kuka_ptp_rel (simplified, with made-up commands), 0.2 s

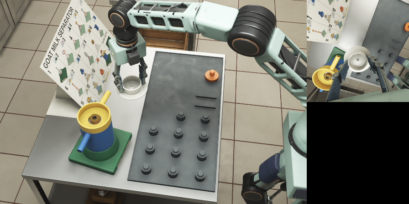R joints -6 40 -27 71 18 73 34, 608 -109 1089, -1 -1 -100, -82 -57 1, 66. Torso joints 413. Base. Camera 391 713 2028, 11 -62 -78, -99 -16 -2

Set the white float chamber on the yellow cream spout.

PTP_REL {A1 -1.80, A2 3.61, A3 0.85, A4 -8.83, A5 0.33, A6 4.91, A7 5.00}
GRIP(60.0)
